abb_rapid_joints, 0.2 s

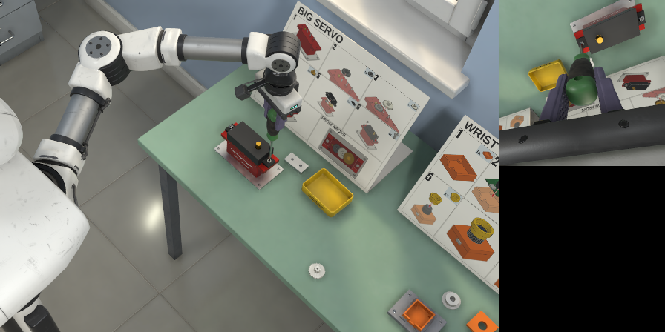R joints -32 101 83 87 80 97 137, 784 -121 250, 1 0 -100, 24 97 1, 31. Torso joints 585. Camera 7 -647 1494, 43 33 -84, 66 -75 5
MoveAbsJ [-32.0,101.0,82.7,87.3,79.9,97.4,137.1], vmax, fine, tool0;
g_MoveTo 31.1;
Set_torso [585.0];

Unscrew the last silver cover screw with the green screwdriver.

MoveAbsJ [-32.3,101.6,83.6,87.6,79.2,96.5,119.9], vmax, fine, tool0;
g_MoveTo 21.6;
